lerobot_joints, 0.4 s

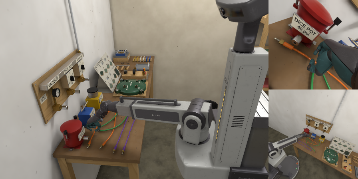R joints 19 80 87 17 -47 -25, 690 -157 25, 0 5 -100, 100 -2 0, 4, tips 18 31 104, 18 65 104, 6 36 87, -8 31 78, -19 32 70. Torso joints 699. Base. Camera 203 859 925, 16 -86 -48, -99 -15 -6
{"j1.pos": 18.7, "j2.pos": 80.4, "j3.pos": 86.6, "j4.pos": 17.5, "j5.pos": -46.7, "j6.pos": -24.7, "grip.pos": 5, "thumb_x.pos": 17.8, "thumb_y.pos": 31.1, "thumb_z.pos": 103.6, "index_x.pos": 18.0, "index_y.pos": 64.6, "index_z.pos": 104.4, "middle_x.pos": 6.0, "middle_y.pos": 36.2, "middle_z.pos": 86.7, "ring_x.pos": -8.4, "ring_y.pos": 31.5, "ring_z.pos": 77.9, "little_x.pos": -18.5, "little_y.pos": 32.4, "little_z.pos": 70.3, "t1.pos": 699.0, "forward.pos": 0.0, "left.pos": 0.0, "turn_left.pos": 0.0}

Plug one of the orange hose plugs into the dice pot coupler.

{"j1.pos": 18.5, "j2.pos": 80.1, "j3.pos": 90.5, "j4.pos": 19.1, "j5.pos": -46.5, "j6.pos": -26.9, "grip.pos": 4, "thumb_x.pos": 17.0, "thumb_y.pos": 31.2, "thumb_z.pos": 103.6, "index_x.pos": 17.9, "index_y.pos": 64.3, "index_z.pos": 104.4, "middle_x.pos": 5.8, "middle_y.pos": 35.9, "middle_z.pos": 86.5, "ring_x.pos": -8.4, "ring_y.pos": 31.4, "ring_z.pos": 77.7, "little_x.pos": -17.5, "little_y.pos": 31.8, "little_z.pos": 69.9, "t1.pos": 699.0, "forward.pos": -0.1, "left.pos": 0.1, "turn_left.pos": 0.0}
